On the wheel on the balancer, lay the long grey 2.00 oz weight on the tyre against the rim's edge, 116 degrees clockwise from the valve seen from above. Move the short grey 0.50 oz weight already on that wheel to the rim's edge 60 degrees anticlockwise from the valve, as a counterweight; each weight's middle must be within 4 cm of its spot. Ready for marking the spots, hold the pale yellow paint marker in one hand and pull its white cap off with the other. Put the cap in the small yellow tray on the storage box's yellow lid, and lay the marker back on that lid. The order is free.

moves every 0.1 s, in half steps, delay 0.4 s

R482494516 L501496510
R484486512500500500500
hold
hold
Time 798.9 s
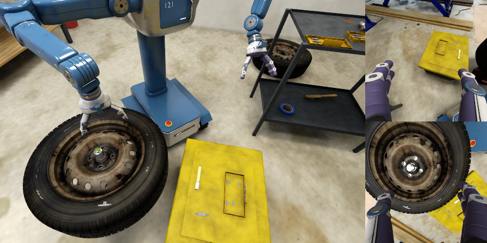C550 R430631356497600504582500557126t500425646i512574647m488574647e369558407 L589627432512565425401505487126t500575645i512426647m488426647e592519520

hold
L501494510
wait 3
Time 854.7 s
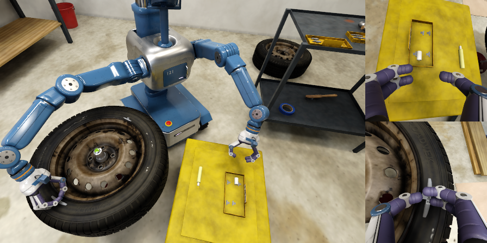C550 R389679303548583471478479405006t500485630i512502629m488514632e381625399 L571692356478584451403486520047t500532629i512469631m488469631e549612455

Rt500502499m500497499
R501496510t500501500m500499500
Rt500498500i500502500m500502500
Rt500495500i500505500m500505500
Rt500490500i500517501m500511500
Rt500490499i500518501m500511499
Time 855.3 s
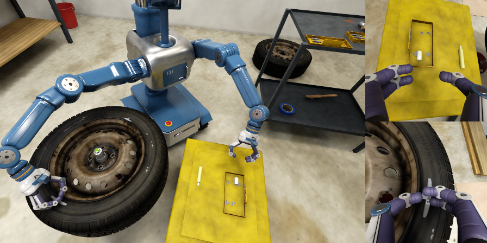C550 R389679303548583471478479405006t500485630i512502629m488513632e381625399 L571692356478584451403486520047t500532629i512469631m488469631e549612455

R503496508t500491500i500515501m500506499
R503494508t500493500i500508501m500501499
R501484510t500497500
R501470510t500502500
R503454506498502502500t500496500i500510500m500508500
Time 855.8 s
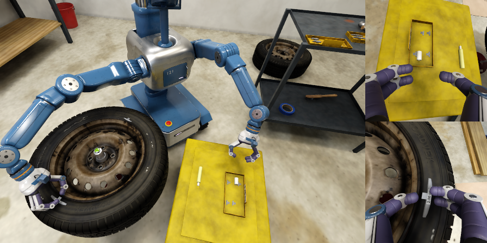C550 R389679303548583471478479405027t500476629i512517630m488523631e381625399 L571692356478584451403486520047t500532629i512469631m488469631e549612455

R506442501497504504500
R509430491495508507500i500508500
R517422478492512513500
R522422473490516517500
R524426471487518518500
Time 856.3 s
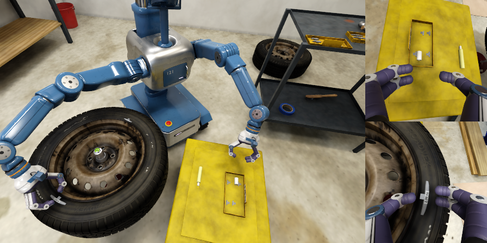C550 R389672302547583470478478405038t500471629i512526631m488526631e382622399 L571692356478584451403486520047t500532629i512469631m488469631e549612455

R521440477488516514500
R514458488490510511500
R506476497
R502490502498502502500
R501500506
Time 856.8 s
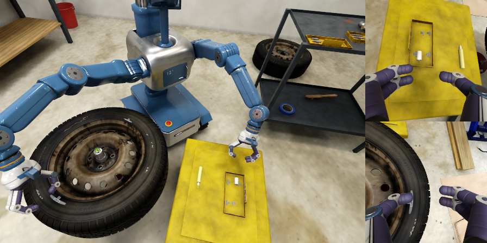C550 R394650293529585457468466412047t500468629i512531631m488531631e390610398 L571692356478584451403486520047t500532629i512469631m488469631e549612455

hold
hold
hold
hold
hold
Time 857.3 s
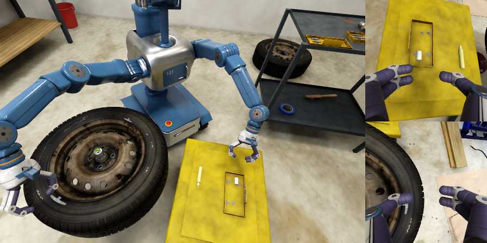C550 R395647291526585454467463413047t500468629i512531631m488531631e392609398 L571692356478584451403486520047t500532629i512469631m488469631e549612455

hold
hold
hold
hold
hold
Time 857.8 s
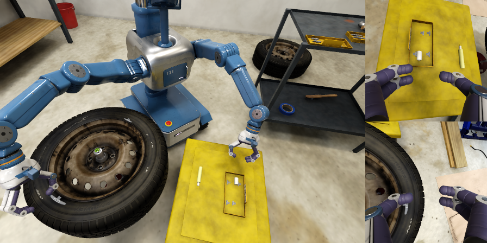C550 R395647291526585454467463413047t500468629i512531631m488531631e392609398 L571692356478584451403486520047t500532629i512469631m488469631e549612455

hold
hold
hold
hold
hold
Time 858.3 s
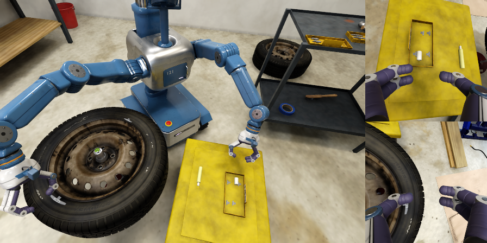C550 R395647291526585454467463413047t500468629i512531631m488531631e392609398 L571692356478584451403486520047t500532629i512469631m488469631e549612455

hold
hold
hold
hold
hold
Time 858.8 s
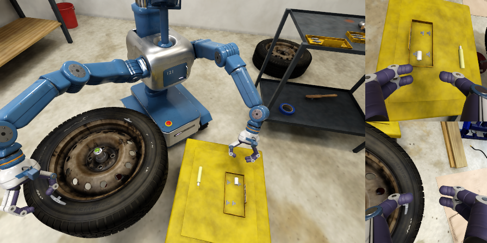C550 R395647291526585454467463413047t500468629i512531631m488531631e392609398 L571692356478584451403486520047t500532629i512469631m488469631e549612455

done
